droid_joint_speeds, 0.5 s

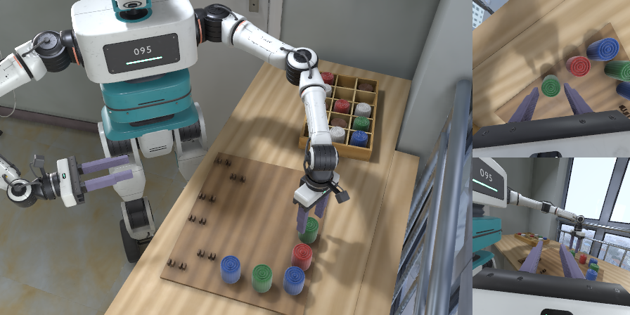R joints 66 69 -90 103 -1 58 -114, 398 -115 1040, -3 100 0, 100 3 0, 44. L joints 87 36 -99 53 -85 80 42, 600 343 871, 0 0 -100, 43 -90 0, 66. Torso joints 377. Base. Camera 1249 -84 1935, -65 21 -73, 31 95 0

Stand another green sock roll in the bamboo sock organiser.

[0.00, 0.00, 0.00, 0.00, 0.00, 0.00, 0.00, 0.65, -0.05, -0.01, 0.00, -0.03, -0.01, -0.05, -0.01, 0.61, 0.000, 0.000, 0.000, 0.000]
